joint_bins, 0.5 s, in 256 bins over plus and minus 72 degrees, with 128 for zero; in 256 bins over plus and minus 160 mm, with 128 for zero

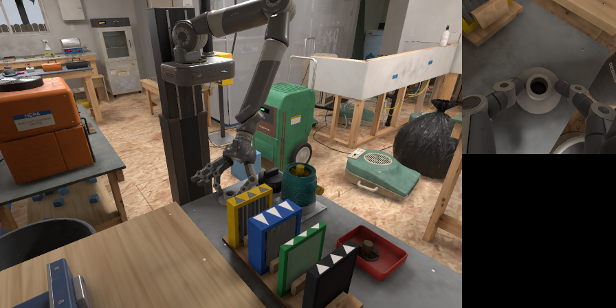R joints -32 72 -31 119 53 -26 130, 554 -172 27, 38 -61 -70, -83 -56 4, 46, tips 0 -36 176, 30 125 157, 0 34 178, -30 125 157. Torso joints 908. Camera 1156 -592 536, -73 52 -45, 59 80 -4

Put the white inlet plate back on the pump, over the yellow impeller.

128 128 128 128 127 127 128 59 128 132 128 128 128 128 128 123 128 128 128 128 128
